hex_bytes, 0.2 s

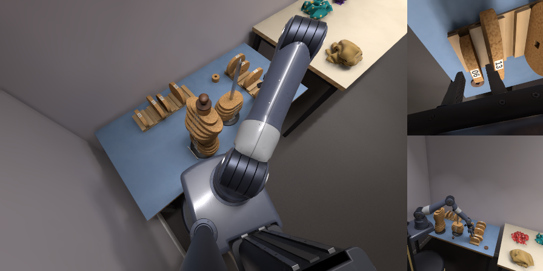R 393 750 649, 26 93 27, -65 -3 76, 39. Base. Camera 876, 0 91 42, 100 0 0

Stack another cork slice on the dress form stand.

7DE7FC8678488487DFA5A800800800
